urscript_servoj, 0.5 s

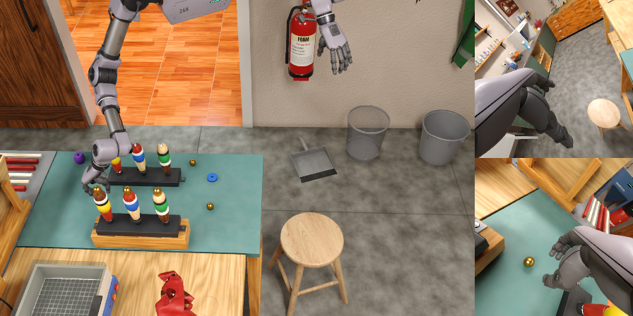R joints -10 30 81 7 -83 117, 293 -559 81, 10 17 -98, -44 -88 -20, 39, tips 15 19 124, 23 73 125, 5 75 125, -11 40 66, -27 37 59. L joints 4 74 125 -122 71 -144, 418 341 434, 0 0 -100, -100 0 0, 96, tips 15 12 123, 26 -105 124, 5 -106 125, -16 -106 122, -40 -102 103. Torso joints 801. Base. Camera 1574 -539 1482, -62 27 -73, 44 90 -5
servoj([-0.1749, 0.5312, 1.4154, 0.1275, -1.4399, 2.0495]) # right
rq_move(151) # right
set_thumb([0.015, 0.019, 0.124]) # right
set_index([0.023, 0.073, 0.125]) # right
set_middle([0.005, 0.075, 0.125]) # right
set_ring([-0.011, 0.040, 0.066]) # right
set_little([-0.027, 0.037, 0.059]) # right
servoj([0.0621, 1.2946, 2.1859, -2.1319, 1.2463, -2.5164]) # left
rq_move(0) # left
set_thumb([0.015, 0.012, 0.123]) # left
set_index([0.026, -0.105, 0.124]) # left
set_middle([0.005, -0.106, 0.125]) # left
set_ring([-0.016, -0.106, 0.122]) # left
set_little([-0.040, -0.102, 0.103]) # left
set_torso([0.801])
set_base([0.000, 0.000, 0.0000])

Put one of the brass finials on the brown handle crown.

servoj([-0.1360, 0.5026, 1.3322, 0.0981, -1.3886, 2.0033]) # right
rq_move(156) # right
set_thumb([0.015, 0.021, 0.124]) # right
set_index([0.023, 0.074, 0.126]) # right
set_middle([0.005, 0.074, 0.125]) # right
servoj([0.0623, 1.2945, 2.1850, -2.1304, 1.2458, -2.5171]) # left
set_base([0.000, 0.000, 0.0004])
